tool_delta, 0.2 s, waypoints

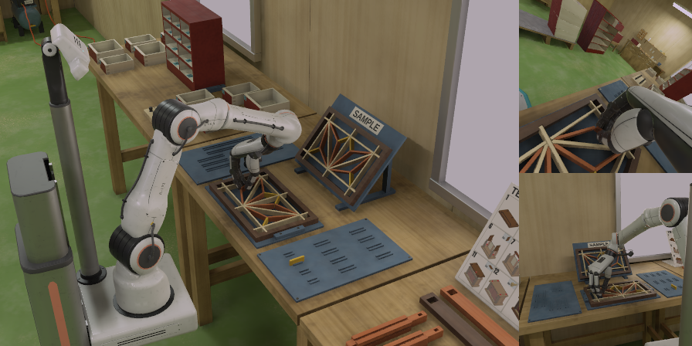R -72 1205 1949, -5 100 4, -77 -7 63, 1, tips 22 56 176, 34 78 178, 10 78 178, -14 61 80, -31 59 72. Base. Camera 1233, -1 51 86, 100 2 0

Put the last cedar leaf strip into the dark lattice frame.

R500500500500500500501t500500500i500501500m501501500r500500500l501500500
